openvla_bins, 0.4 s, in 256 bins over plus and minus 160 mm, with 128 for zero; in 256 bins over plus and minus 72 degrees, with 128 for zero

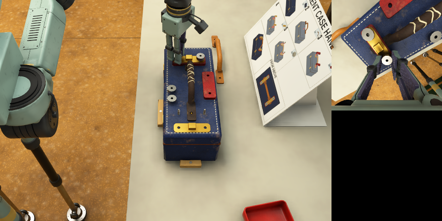R 35 -169 994, 1 62 78, -57 65 -51, 23. Base. Camera 1639, -1 -62 -78

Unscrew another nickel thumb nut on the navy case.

127 128 128 127 89 79 69 128 128 128
